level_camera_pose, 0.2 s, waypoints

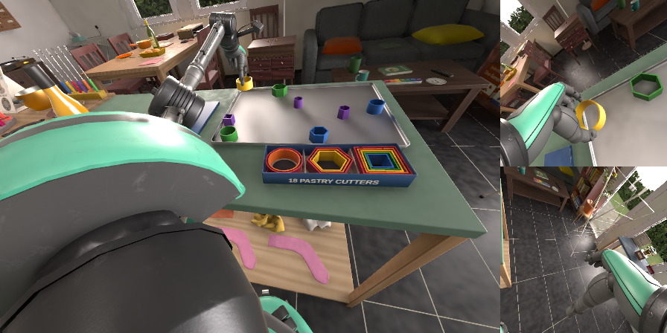R 468 -12 -87, -1 100 -1, 84 1 55, 96, tips 15 -12 123, 21 106 124, 4 106 125, -13 107 122, -28 104 102. L -64 265 779, 0 100 -1, -11 -1 -99, 41, tips 15 -8 125, 15 -85 125, 6 -43 66, -9 -40 58, -21 -40 53. Base. Head 57 40. Camera 353, -10 70 70, 99 14 0
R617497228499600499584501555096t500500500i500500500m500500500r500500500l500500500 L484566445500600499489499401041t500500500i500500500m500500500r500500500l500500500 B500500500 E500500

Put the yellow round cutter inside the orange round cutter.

R617497228500600500584500555096 L489565420501600498453499412026t500492500i500508500m500499497r499497497l500499498 E499500
